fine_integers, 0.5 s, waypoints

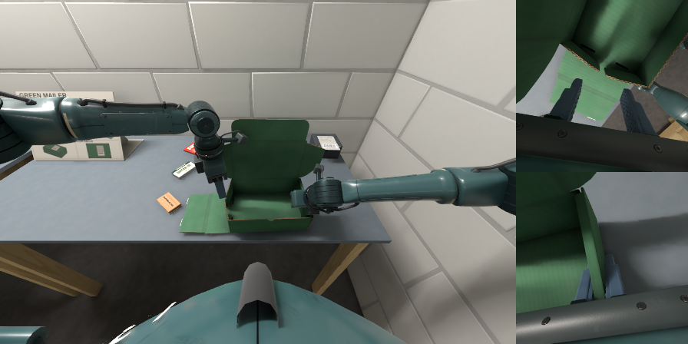R 486 -150 26, 53 6 -84, 5 -100 -4, 9. L 458 109 137, 1 -3 -100, -95 -30 0, 53. Base. Head 0 42. Camera 113 0 506, 74 0 -67, 0 -100 0
48642,-15013,2565,-29639,-528,-8556,918,45818,10940,13710,25195,-18397,380,5340,0,0,0,-12,7348

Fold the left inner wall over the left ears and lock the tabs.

48655,-15804,2771,-26943,660,-7663,19,45339,21856,19926,30282,-4123,317,5340,-42,-20,-4,-12,7344
